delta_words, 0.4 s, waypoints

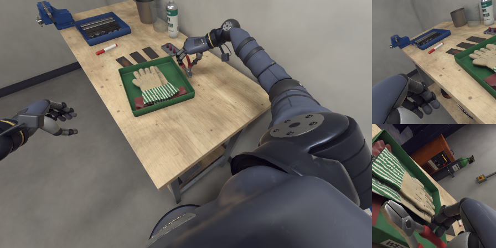R 2 435 636, -32 90 28, -94 -28 -17, 41, tips 14 17 124, 23 74 126, 6 73 126, -10 43 56, -22 42 51. L -326 369 257, 20 92 33, 36 24 -90, 36, tips 15 -21 124, 21 -73 126, 4 -73 125, -13 -73 122, -28 -75 109. Camera 527, 0 82 57, 100 0 0

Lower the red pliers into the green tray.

R left 80 down 6 away 22 tipnear 1 ccw 10 tipleft 7 close 14t503541486i498479494m499479492r500500500l500500500 L near 1 tipaway 0 close 1t500500500i500500500m500499500r500500500
